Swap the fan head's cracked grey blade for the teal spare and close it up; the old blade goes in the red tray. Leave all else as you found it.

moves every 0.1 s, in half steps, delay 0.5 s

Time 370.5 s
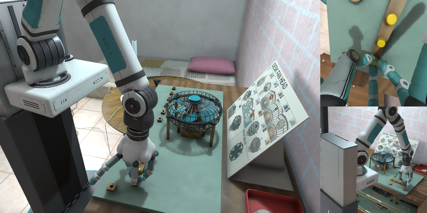C531 R482628363489599491564501423007t500491643i612464629m507510645r492510645l388464629e439483405

R539470600503446497500
R539470600503446497500
R539470600501446499500
R539470600500446497500
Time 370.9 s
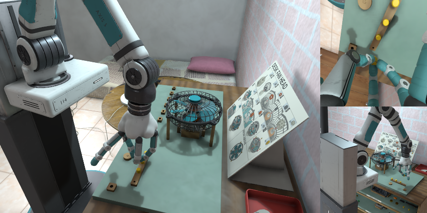C531 R486612373491599490577500436007t500491643i612464629m507510645r492510645l388464629e431475417

R539470600500446497500
R539470600499446499500
R539470600499446499500
R537470598499446499500
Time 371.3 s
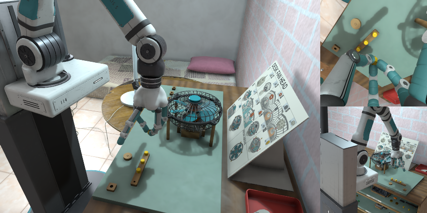C531 R495605395497599489596500473007t500491643i612464629m507510645r492510645l388464629e426473426

R537470598496446498500
R540470598496446498500
R539476597496446498500
R534504588496452498500
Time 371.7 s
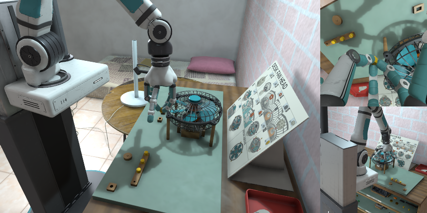C531 R504599418503599487599499514007t500491643i612464629m507510645r492510645l388464629e424472433

R527534575496460498500
R516548545497476500500
R505546514500490500500
R499526499
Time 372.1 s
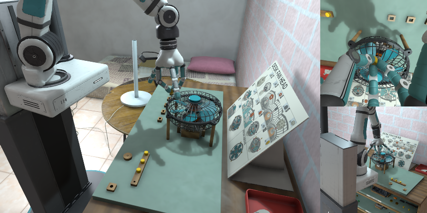C531 R514592440510599486585499553007t500491643i612464629m507510645r492510645l388464629e425472438

R497506497
hold
hold
R496504501503500494500
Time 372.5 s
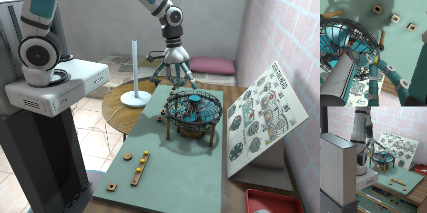C531 R519600454513598485569502573007t500491643i612464629m507510645r492510645l388464629e434475442

R493510504506500489500
R491510505509500489500
R493508507509500489500
R494506503
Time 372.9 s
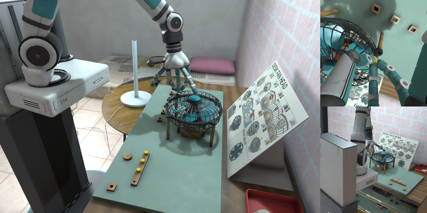C531 R519602453513598486568501573007t500491643i612464629m507510645r492510645l388464629e434476443

R497504500
R499504499
R499504499
R497504500
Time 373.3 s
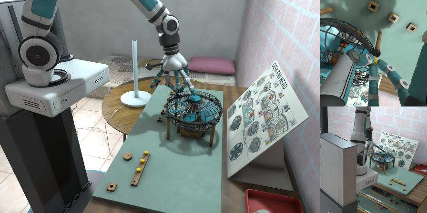C531 R518604455520598491568493573007t500491643i612464629m507510645r492510645l388464629e432475442

hold
R499502499
R499502499
hold
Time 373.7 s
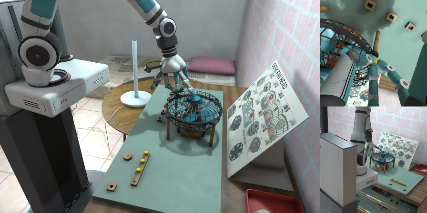C531 R518606455522597492568491573007t500491643i612464629m507510645r492510645l388464629e433475442

hold
R497504497
R497508497
R497510497
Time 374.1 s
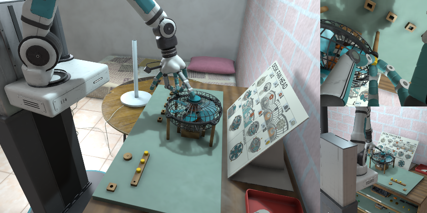C531 R518606455522597492568491573007t500491643i612464629m507510645r492510645l388464629e433475442

R499514496
R499518496
R499520496
hold
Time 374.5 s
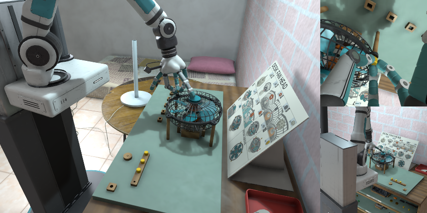C531 R518606455522597492568491573007t500491643i612464629m507511645r492510645l388464629e433475442

hold
R499518493
R500518492
R500520492
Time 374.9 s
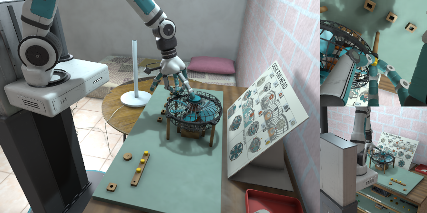C531 R518607455522597492568491573007t500491643i612464629m507511645r492510645l388464629e434475442

R500524492l502500501
R500522492l504500503
R500518492l506501504
Rl507500504
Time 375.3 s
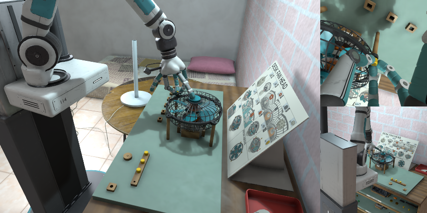C531 R518607455523597492568490573007t500491643i612464629m507511645r492510645l388464629e434475442

Rl508500505
hold
R499510496
R499502499
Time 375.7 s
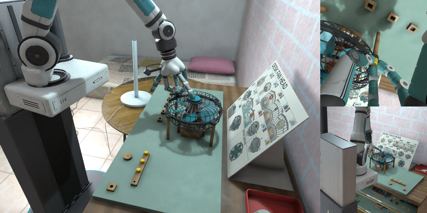C531 R518608455523597491568491573007t500491643i612464629m507511645r492510645l387464628e434475442

R499498499
R497494497
hold
Rl497501498
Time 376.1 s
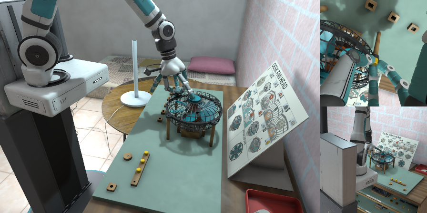C531 R518608455524597491567491573007t500491643i612464629m507511645r492510645l389464629e434475442

R499496499l496501497
Rl495501496
Rt500527477m483476477r518477478l498501499
Rt500510494m493491494r507491494l499500499
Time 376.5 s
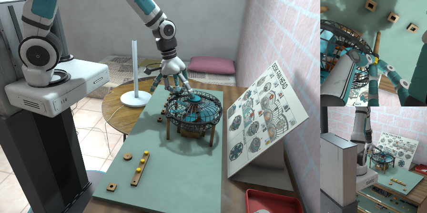C531 R518607455522597491568491573007t500491643i612464629m507511645r492510645l390463630e433475442

Rt500499500m500500501r500501500l501499501
Rm500501500l502499501
Rt500500499m500500499r500500499
Rt500500499m500500499r500500499
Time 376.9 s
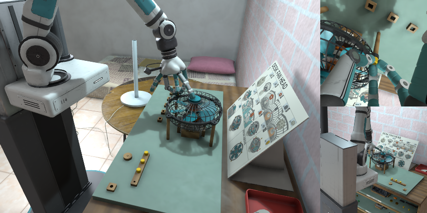C531 R518607455522597491568491573007t500491643i612464629m507511645r492509645l388465629e433475442

Rt500498499m501502499r498502500
Rt500493500m503504499r496506500
Rt500491502i501500500m504505500r496506501l499499499
Rt500493503l500500501
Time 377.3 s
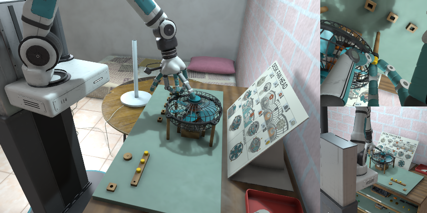C531 R518607455522597492568491573012t500488644i612464629m509513646r491511646l389464630e433475442

Rm502502501
Rl500500501
Rt500499501l499500500
Rr500501500
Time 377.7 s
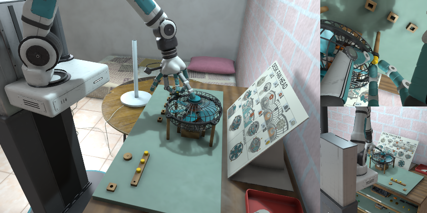C531 R518607455522597492568491573022t500482644i612464629m511516645r488515646l389464630e433475442

hold
R499496499
R499482499t500499500l501500501
R501468501t500499500l499499499
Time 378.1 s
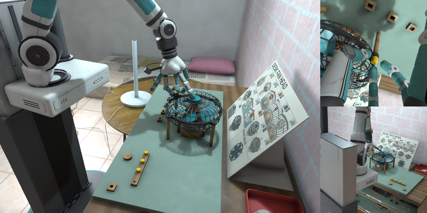C531 R518607455522597492568491573028t500479646i613464629m513518646r487517646l387463629e433475442

R512474516
R521492527l499500499
R517506519
R504514507
R497516500
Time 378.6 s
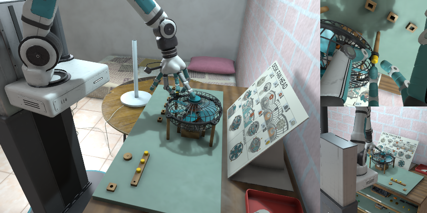C531 R519604455522597492568491573028t500478647i613464629m513518646r487518646l388464630e431474441

R496518498
R499516499501500499500
Rt500496503
hold
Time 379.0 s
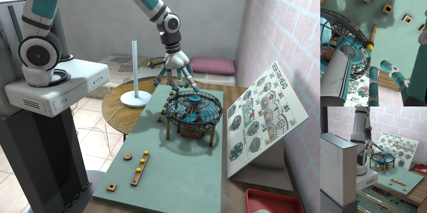C531 R522603459522597492568491573028t500478646i613464629m513518646r487518646l387464629e434476443

Rt500495504
R500510500t500496503m499499500r501499500
R500488500t500500502m498497500r502498500
R500458500t500507497i498500502m494492496r506492496l502500502
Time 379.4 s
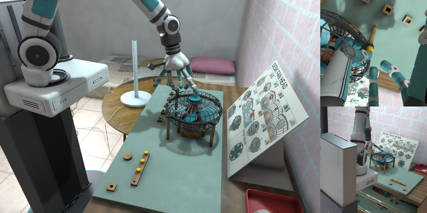C531 R522604459522597491568492573026t500481644i613464629m513518646r487518646l387464629e435476443

R497418494501502499500t500524485i494501505m487481487r514482487l505501504
R492396485503506500500t500532475i494502505m482475479r518475479l506502505
R477426456506524503500t500493504i502500498m503505503r496505503l498500498
R464470425505542506500t500490507i497501503m502506504r497506504l504501503
R458510406507552507500t500486509i505498496m505510506r495510506l495498496
R457534402507554507500r497506504
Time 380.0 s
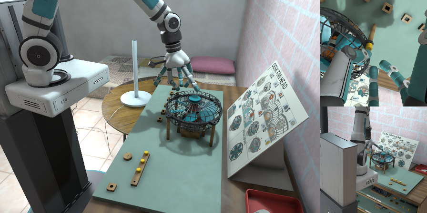C531 R522598459522597492568491573016t500485644i612464630m509513644r490513644l388464630e429473442

R457542402505554509500
R455544403502554509500l499500499
R455544403501556507500
R455544403500556508500
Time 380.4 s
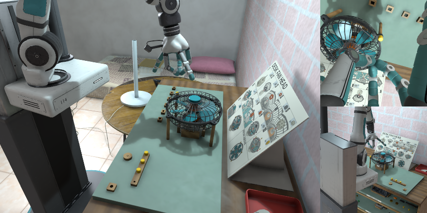C531 R517585447517598491583491555010t500487643i609465633m508510643r492510643l392465633e420471437

R455542403498554507500
R455542403497554508500l498499498
R455542403495554507500
R457544401494554505500
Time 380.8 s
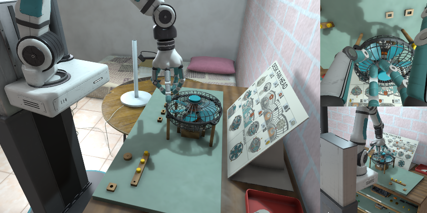C531 R507595426507599490599495516021t500482646i611464630m511515646r489515646l388464630e422471433

R455544403493554507500l499500499
R455544403490554507500
R458548409490552507500
R465554419491544505500
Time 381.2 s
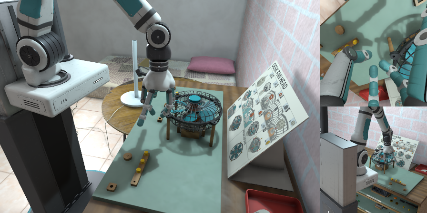C531 R497605404496599489596501474021t500481646i612464630m511515646r489515646l388464630e428473427

R477554448491528502500
R488548478496512501500
R496526496l498499498
hold
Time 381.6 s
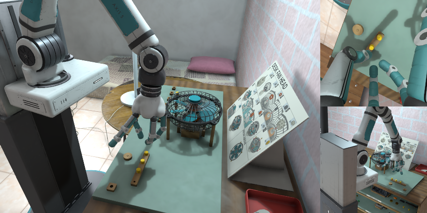C531 R487615382486598487577503436021t500481646i612464630m511515646r489515646l388464630e436478416

hold
hold
R501510499503500494500
R504520499505500490500
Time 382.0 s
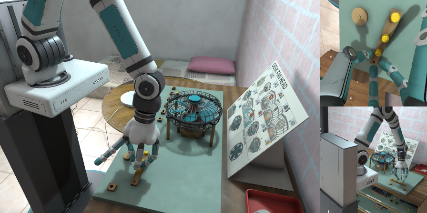C531 R483627373481597487564502423022t500481646i612464630m511515646r489515646l389464631e443483410

R504522499505500493500
R500516500
R499508499500500497500
hold
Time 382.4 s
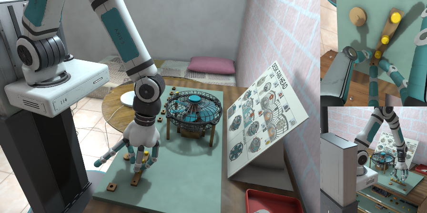C531 R484628373483598488564501423022t500481646i612464630m511515646r489515646l387463629e443483410

R497498500
hold
hold
hold
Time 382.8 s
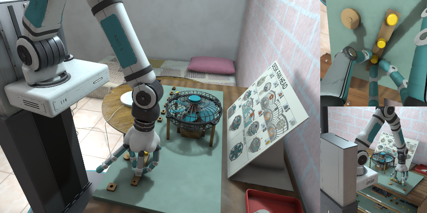C531 R484632373486598490564501423022t500481646i612464630m511515646r489515646l387463629e445485408

R499500501
hold
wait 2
Rt500503500m498498500r502498500
Rt500505500m498497500r503496500
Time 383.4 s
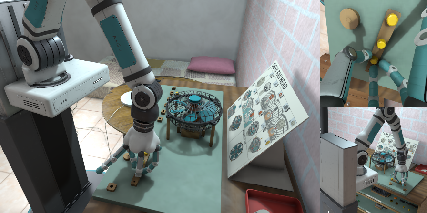C531 R484632373487599489564500423022t500481646i612464630m511515646r489515646l387463629e445485408

Rt500505500m497497500
Rt500501500m499500500r500499500
Rt500504498i500500499m498497498r502497498l501501501
Rt500508496i498501502m496494497r504494497l504501503
Rt500511494i495502505m495492495r506492495l507502506
Rt500509495i494502505m495493496l506502505
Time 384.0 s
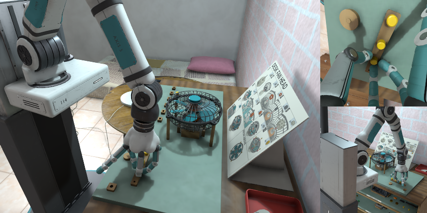C531 R484632373487599489564500423016t500485647i612464630m510513646r491513647l387463629e445485408

Ri493502505l506502505
Ri494502504l506502505
Ri494502504l506502504
Ri494502504l506502504
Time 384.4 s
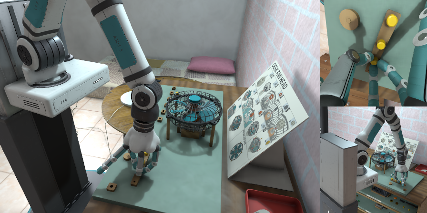C531 R484632373487599489564500423011t500488646i609465633m508511645r492511646l390464631e445485408

Ri493502504l506502504
Rt500519488i497501502m489486490r511485489l505502503
Rt500531474m482476478r518475477
Rt500537464i497501501m479471470r521470469
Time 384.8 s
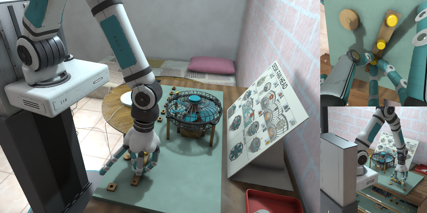C531 R484632373487599489564500423010t500488646i601467639m508511645r492511646l397466637e445485408

Ri497501501l504501502
Ri497501502r522471468l504501502
Rt500535466i495502502m479471469l504501502
Rl503501501
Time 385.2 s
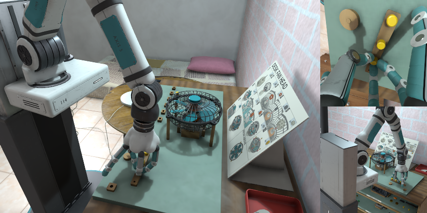C531 R484632373487599489564500423009t500489645i596469642m507510645r493510646l404469642e445485408

hold
hold
Rt500534467i514495491l484495490
Ri519494487l480493486
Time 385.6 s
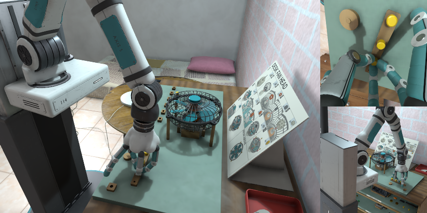C531 R484632373487599490564500423007t500490644i594469643m507510645r492510645l408470644e444485408

Ri521493484l481494486
Ri512496491
Ri505499496
Ri499500500
Ri497501502
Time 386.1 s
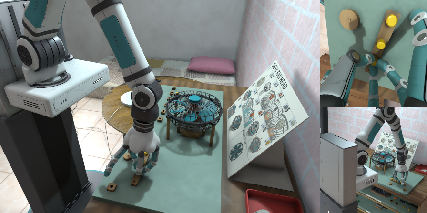C531 R484632373487599490564500423007t500490644i601467638m507510645r493510645l399467638e444485408

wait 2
R497478500
R497454500
R497426500
R500406500
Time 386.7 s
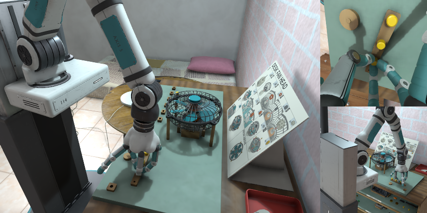C531 R484632373487599489564500423007t500490644i611464630m507510645r493510645l389464630e445485408

R505396506
R516398518
R536414537500498500500
R555434555500496500500
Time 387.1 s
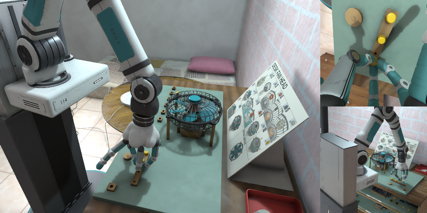C531 R484622373487599489564500423007t500490644i611464630m507510645r493510645l389464630e438480411

R566458570499496501500
R571474576497496500500
R574480576
R574480576499498499500
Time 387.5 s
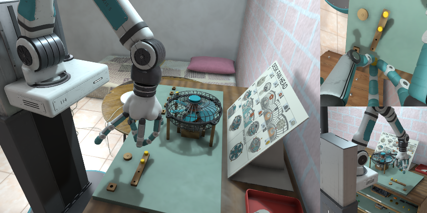C531 R489601377488599489565500424007t500490644i611464630m507510645r493510645l389464630e427474420

R574480576499496499500
R573480577499496499500
R573480577499496499500
R574480576499496499500
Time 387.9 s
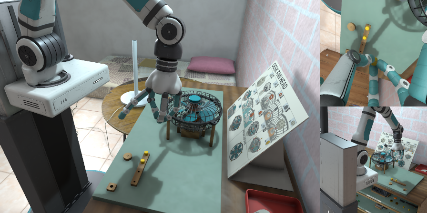C531 R505594394488598487567498426007t500490644i611464630m507510645r493510645l389464630e432474425

R574480576499496499500
R573480575499496499500
R571478576497496497500
R571482576
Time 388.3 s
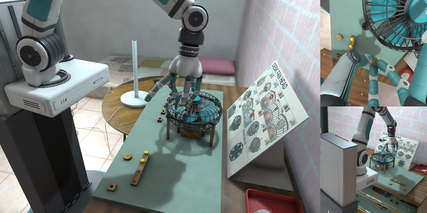C531 R524589413488598484569496428007t500490644i611464630m507510645r493510645l389464630e441478430

R571496576499496499500
R569518570499496499500
R551552554
R529576533
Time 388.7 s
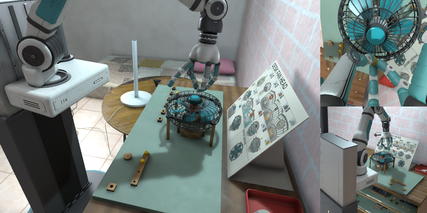C531 R541585431490598482571494430007t500490644i611464630m507510645r493510645l389464630e451484436

R512572513500498497500
R501552501
R496524498
R496506498
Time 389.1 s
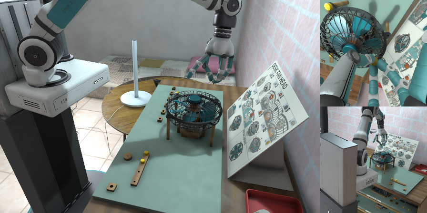C531 R554590444490598480572494431007t500490644i611464630m507510645r493510645l389464630e464496442

R499498499500500500500
hold
hold
R496498498
